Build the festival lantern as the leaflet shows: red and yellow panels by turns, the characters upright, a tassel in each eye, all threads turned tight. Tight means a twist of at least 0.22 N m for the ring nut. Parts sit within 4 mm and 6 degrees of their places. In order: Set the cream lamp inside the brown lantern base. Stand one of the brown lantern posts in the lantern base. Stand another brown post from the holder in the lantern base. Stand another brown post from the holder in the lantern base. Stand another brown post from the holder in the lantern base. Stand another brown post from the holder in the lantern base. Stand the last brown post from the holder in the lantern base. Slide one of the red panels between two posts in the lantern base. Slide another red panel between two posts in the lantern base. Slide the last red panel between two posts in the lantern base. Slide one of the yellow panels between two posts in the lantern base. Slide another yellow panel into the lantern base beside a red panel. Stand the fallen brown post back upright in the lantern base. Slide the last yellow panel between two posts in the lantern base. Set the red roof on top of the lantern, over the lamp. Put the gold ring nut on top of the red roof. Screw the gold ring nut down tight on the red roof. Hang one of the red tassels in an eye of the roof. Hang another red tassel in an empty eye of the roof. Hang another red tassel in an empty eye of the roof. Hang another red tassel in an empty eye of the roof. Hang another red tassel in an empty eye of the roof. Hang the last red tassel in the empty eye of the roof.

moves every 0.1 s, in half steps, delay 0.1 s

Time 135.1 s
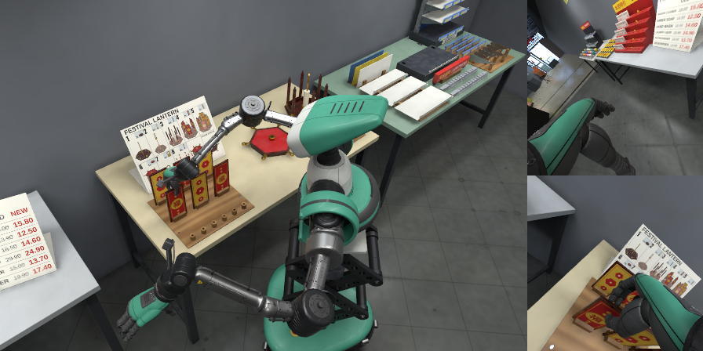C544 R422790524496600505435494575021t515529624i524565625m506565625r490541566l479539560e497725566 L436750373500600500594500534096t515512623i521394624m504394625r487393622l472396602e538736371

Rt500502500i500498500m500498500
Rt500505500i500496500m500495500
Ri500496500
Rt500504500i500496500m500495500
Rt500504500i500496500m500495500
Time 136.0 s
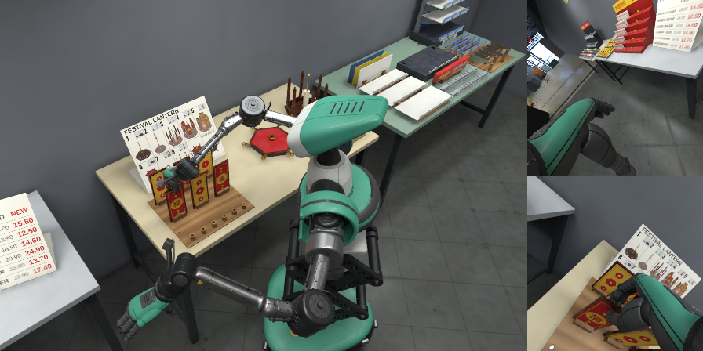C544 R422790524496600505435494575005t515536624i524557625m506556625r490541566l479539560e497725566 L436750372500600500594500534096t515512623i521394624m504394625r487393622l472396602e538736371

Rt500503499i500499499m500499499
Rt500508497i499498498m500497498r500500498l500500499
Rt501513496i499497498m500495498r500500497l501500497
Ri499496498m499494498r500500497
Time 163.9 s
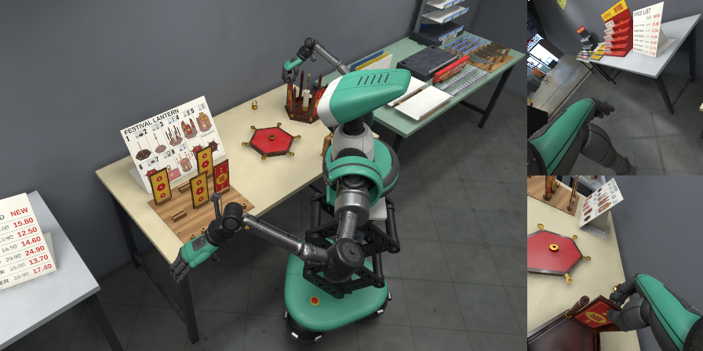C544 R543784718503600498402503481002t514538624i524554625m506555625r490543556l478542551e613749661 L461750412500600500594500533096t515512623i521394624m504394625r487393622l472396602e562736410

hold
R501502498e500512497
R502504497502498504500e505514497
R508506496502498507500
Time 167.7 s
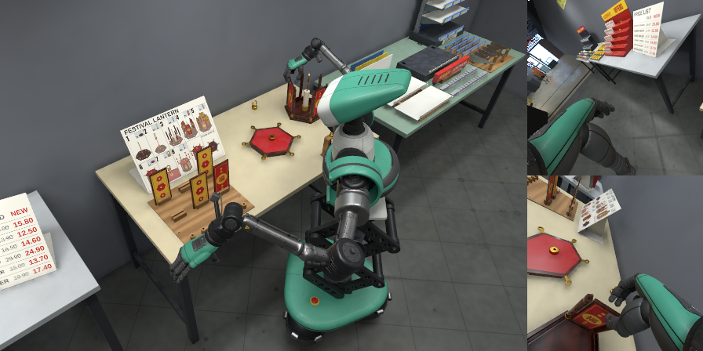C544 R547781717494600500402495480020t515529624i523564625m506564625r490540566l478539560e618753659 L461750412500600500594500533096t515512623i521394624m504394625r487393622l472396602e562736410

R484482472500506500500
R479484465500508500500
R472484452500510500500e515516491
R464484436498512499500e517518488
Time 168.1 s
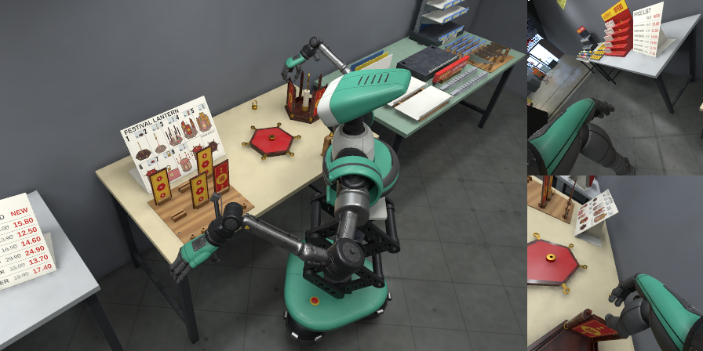C544 R543777713495600501402495483020t515529624i523564625m506564625r490540566l478539560e620754658 L461750412500600500594500533096t515512623i521394624m504394625r487393622l472396602e562736410

R455486419497516500500e520516488
R449488406499518502500e519510489
R447492400500518500500e515508491
R445492398497518500500e508500496
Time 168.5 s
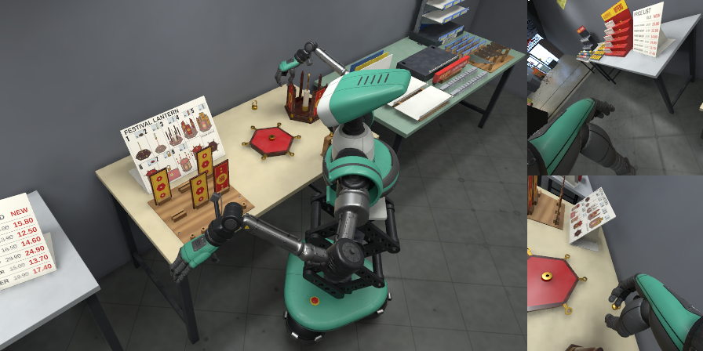C544 R534774696495600501400495496020t515529624i523564625m506564625r490540566l478539560e624757655 L461750412500600500594500533096t515512623i521394624m504394625r487393622l472396602e562736410

R448496398497520500500e503496500
R448498398497520500500e496490505
R448498398499520502500e487482510
R447498400500518500500e474478517
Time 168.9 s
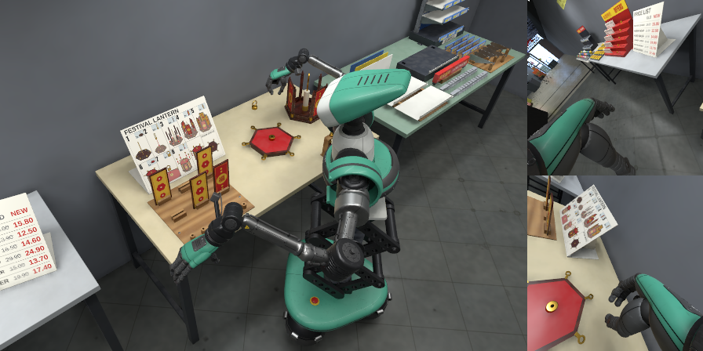C544 R522773675495600502401495510020t515529624i523564625m506564625r490540566l478539560e625756655 L461750412500600500594500533096t515512623i521394624m504394625r487393622l472396602e562736410

R448498401498518499500e460474522
R448498401497520500500e450468524
R450498399497520500500e439460526
R450500399498520499500e419456525
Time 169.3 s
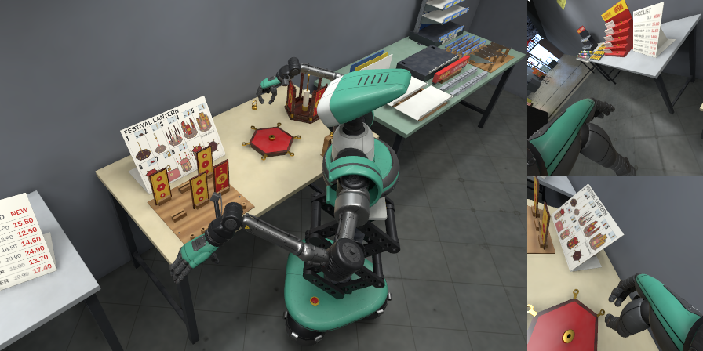C544 R510772654495600502403494523020t515529624i523564625m506564625r490540566l478539560e617751660 L461750412500600500594500533096t515512623i521394624m504394625r487393622l472396602e562736410

R448498401500520500500
R448498401500520500500
R448498401500520500500
R450498399500520500500
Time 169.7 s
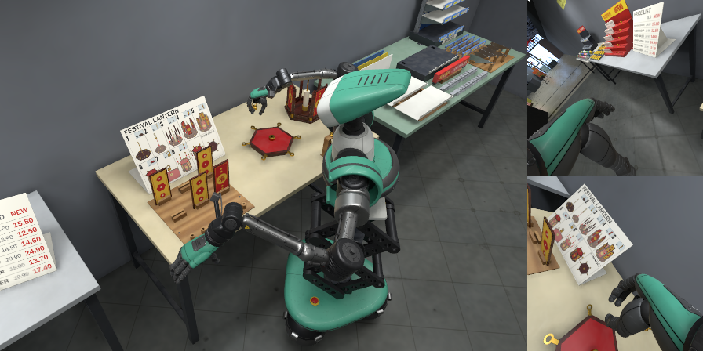C544 R499772633495600503407494537020t515529624i523564625m506564625r490540566l478539560e598739664 L461750412500600500594500533096t515512623i521394624m504394625r487393622l472396602e562736410

R451498400500520500500
R450498402500520500500
R448500401500520500500e377442446
R450498399499520502500e382450433
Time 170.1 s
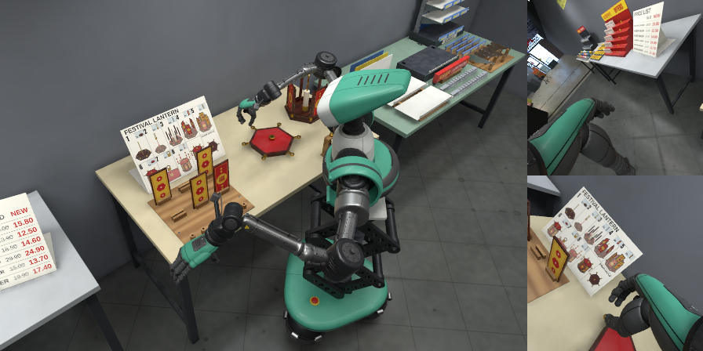C544 R489772614496600504413494548020t515529624i523564625m506564625r490540566l478539560e571726660 L461750412500600500594500533096t515512623i521394624m504394625r487393622l472396602e562736410

R450498399500520500500e386460418
R450500399500518500500e395472410
R448502398500518500500e404480402
R450504399499520502500e417488399
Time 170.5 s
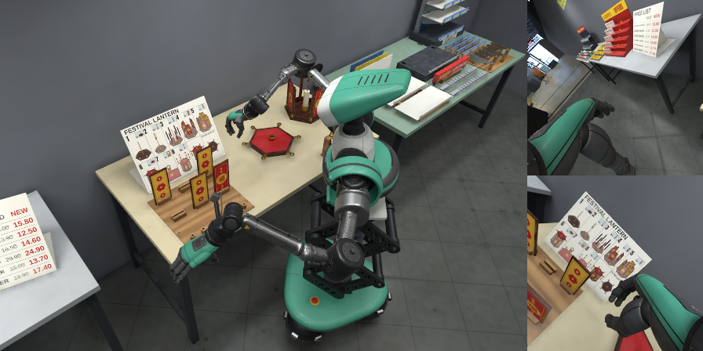C544 R476772590496600504422494562020t515529624i523564625m506564625r490540566l478539560e547717643 L461750412500600500594500533096t515512623i521394624m504394625r487393622l472396602e562736410

R451512400499520502500e425500392
R453524407502518501500e436510396
R463532428502514501500
R476536453499510502500
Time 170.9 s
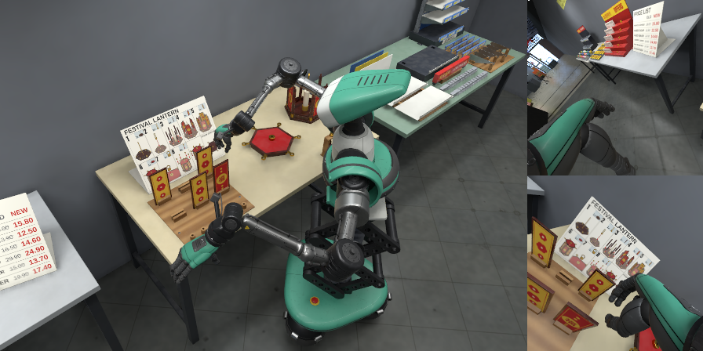C544 R466775569497600505431495572020t515529624i523564625m506564625r490540566l478539560e530717621 L461750412500600500594500533096t515512623i521394624m504394625r487393622l472396602e562736410

R492532481
R498518496
hold
hold
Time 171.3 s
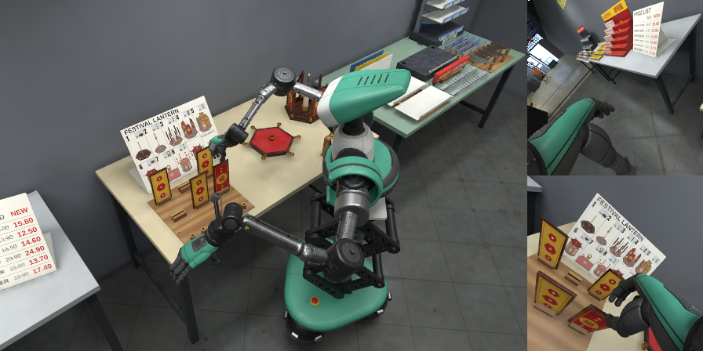C544 R463781563497600504435495576020t515529624i523564625m506564625r490540566l478539560e526721613 L461750412500600500594500533096t515512623i521394624m504394625r487393622l472396602e562736410

hold
R504516495
R506532492
R507540495
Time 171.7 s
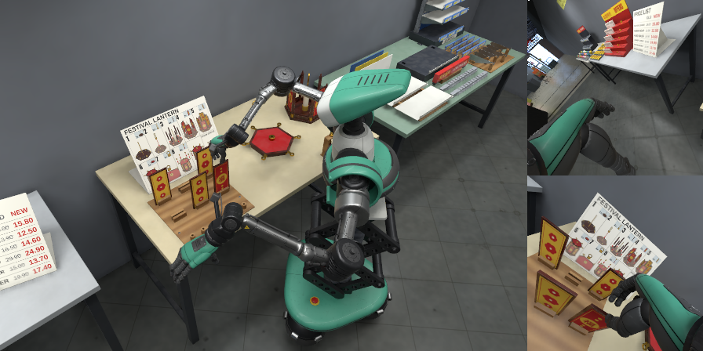C544 R463782562496600504435495575020t515529624i523564625m506564625r490540566l478539560e526721613 L461750412500600500594500533096t515512623i521394624m504394625r487393622l472396602e562736410

R503538500
R500524500
hold
hold
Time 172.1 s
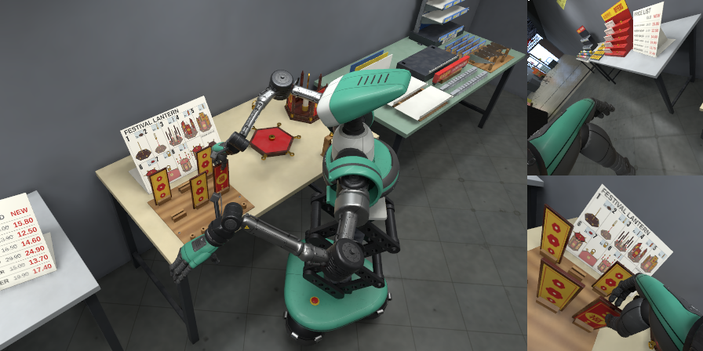C544 R463790562496600504435495575020t515529624i523564625m506564625r490540566l478539560e525725613 L461750412500600500594500533096t515512623i521394624m504394625r487393622l472396602e562736410

Rt500503500i500498500m500497500
Rt500505500i500496500m500495500
Rt500505500m500495500
Rt500505500i500496500m500495500
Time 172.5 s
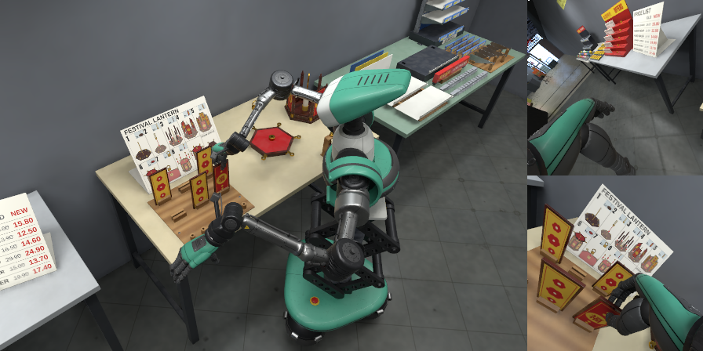C544 R463790562496600504435495575014t515533624i523562625m506561625r490540566l478539560e525725613 L461750412500600500594500533096t515512623i521394624m504394625r487393622l472396602e562736410

Rt500505500i500496500m500495500
Rt500505500i500496500m500495500
Rt500505500i500496500m500495500
Rt500500499i500496500m500499499
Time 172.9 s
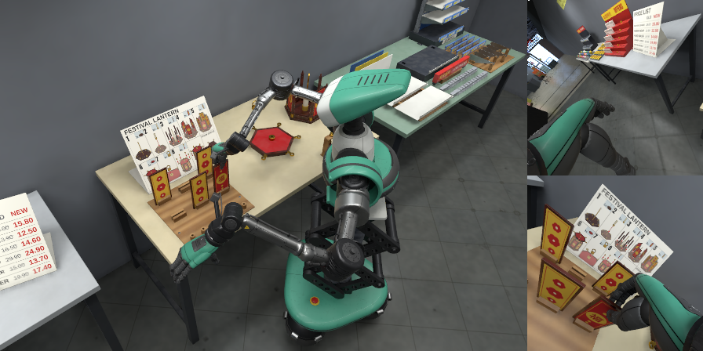C544 R463790562496600504435495575004t515537625i523557625m506556626r490540566l478539560e525725613 L461750412500600500594500533096t515512623i521394624m504394625r487393622l472396602e562736410

Ri500495500
Rt500506499i500499500m500497499
Rt501512498i499499499m500495499r500500498l501500499
Rt501516496i499497498m500493498r500500497l501500497
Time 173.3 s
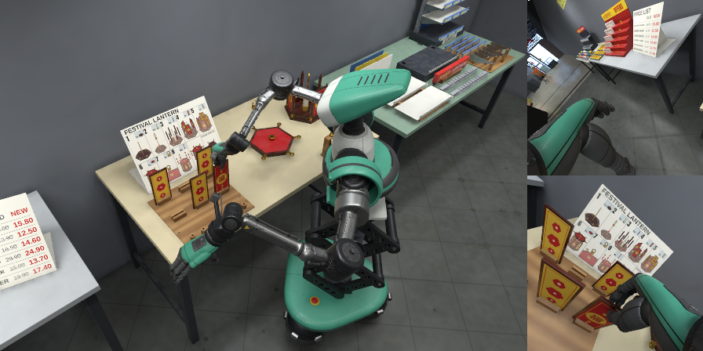C544 R463790562496600504435495575003t515537625i524555626m506555626r490540566l478539560e525725613 L461750412500600500594500533096t515512623i521394624m504394625r487393622l472396602e562736410

Rm500492496r500500497
Ri499494498r500500497l501500497
Rr500500497l501501497
Rr500500497
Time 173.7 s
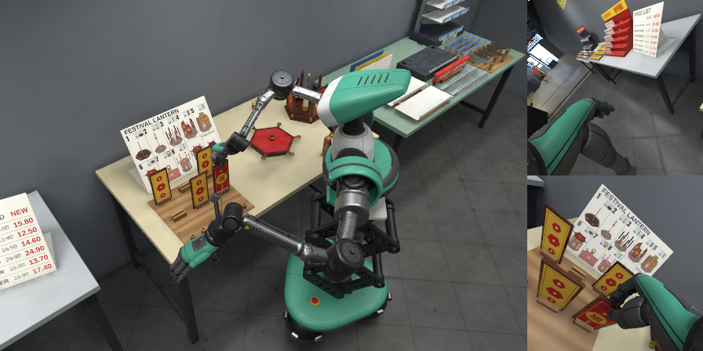C544 R463790562496600504434495575001t515539625i524556625m507555626r490540563l479539557e525725613 L461750412500600500594500533096t515512623i521394624m504394625r487393622l472396602e562736410

hold
R500496500t501513495r500501497l500500498
R500472500e502482497
R502448504e509470507
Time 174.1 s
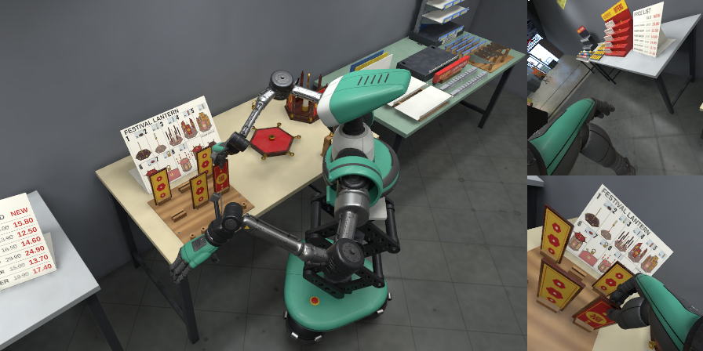C544 R463789562497600504434495575001t515539625i524555626m507555626r490541559l479540553e525725613 L461750412500600500594500533096t515512623i521394624m504394625r487393622l472396602e562736410

R510442526500504500500i499495498r499501498l500501499e515468522
R519452553500508500500
R528466581500512500500
R534478596500512500500t501513496r500501499l500501499
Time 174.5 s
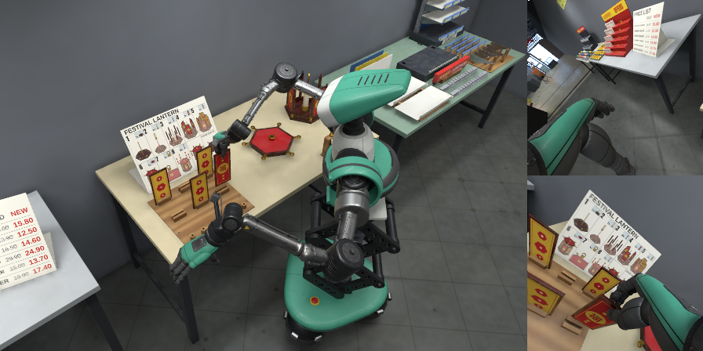C544 R466778569496600504437494578001t515539625i524556625m507555626r490542557l478541552e528719618 L461750412500600500594500533096t515512623i521394624m504394625r487393622l472396602e562736410

R536488602498512499500e550496582
R537492605500514497500e553498578
R537496605500514497500e559500574
R538498604500514500500
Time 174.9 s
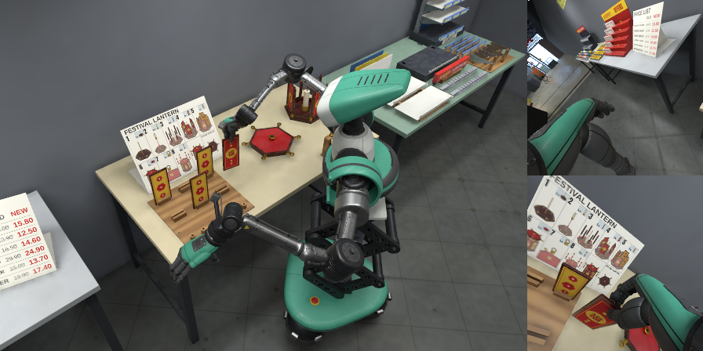C544 R474776591497600504445495583001t516539625i524556625m507555626r490542556l478542551e538718635 L461750412500600500594500533096t515512623i521394624m504394625r487393622l472396602e562736410

R538500604500514500500
R538502604501514498500
R536500602500512497500e572518557
R536500602498512499500m498491496r500501500e576514549
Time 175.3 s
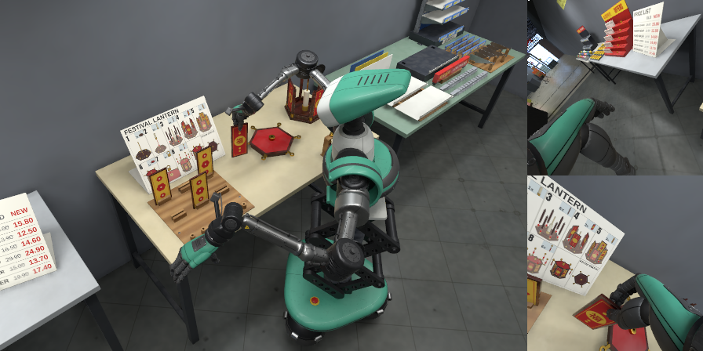C544 R482776613498600504454496588001t516539625i524556625m507555626r490542556l478542551e552721649 L461750412500600500594500533096t515512623i521394624m504394625r487393622l472396602e562736410

R536500602500514500500
R536500602500514500500
R535500604500512500500
R535500604500512500500
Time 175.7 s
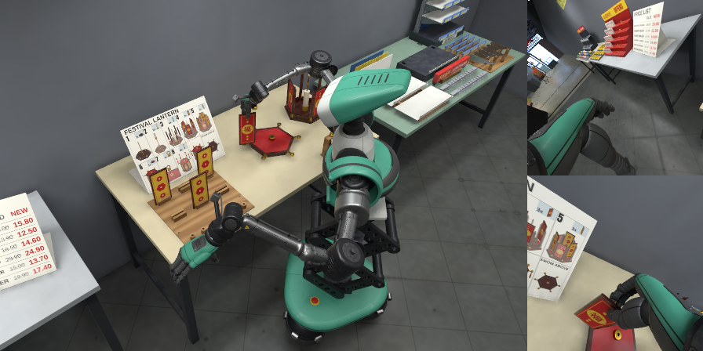C544 R490776635498600503462497593001t516539625i524556625m505554626r490543556l478542551e569726659 L461750412500600500594500533096t515512623i521394624m504394625r487393622l472396602e562736410

R535500604501514498500
R535500604501514498500
R535502604500514500500
R535502604500514500500
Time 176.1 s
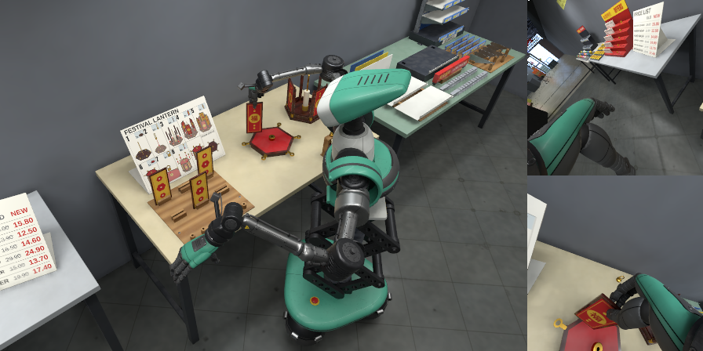C544 R498776657499600503471497596001t516539625i524556625m505554626r490543556l478542551e584733664 L461750412500600500594500533096t515512623i521394624m504394625r487393622l472396602e562736410

R535500604500512500500
R535498604500512500500
R535500604500514500500
R535500604502514501500
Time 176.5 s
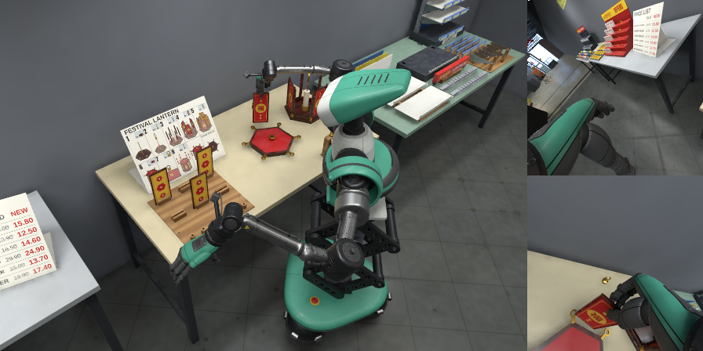C544 R506777679500600502480498598001t516539625i524556625m505554626r490543556l478542551e595738664 L461750412500600500594500533096t515512623i521394624m504394625r487393622l472396602e562736410

R534502606502512501500
R534500606500514500500e518514496
R537500605500514500500e512512497
R535500604500514500500e507506498
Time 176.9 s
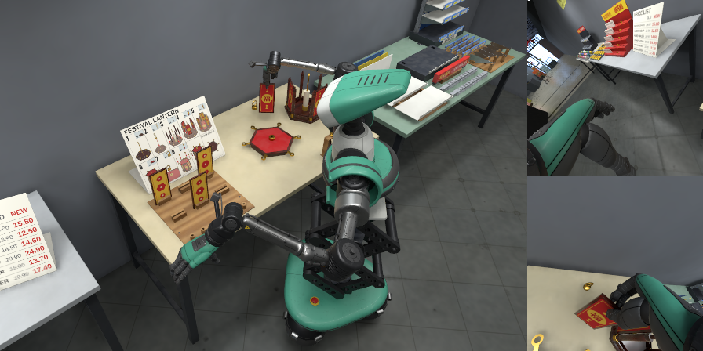C544 R514777702500600501490499600001t516539625i524556625m505554626r490543556l478542551e601741664 L461750412500600500594500533096t515512623i521394624m504394625r487393622l472396602e562736410

R537498605502514501500
R538502604502512501500
R541500603502512501500
R543500600500514500500t500513496m500493496
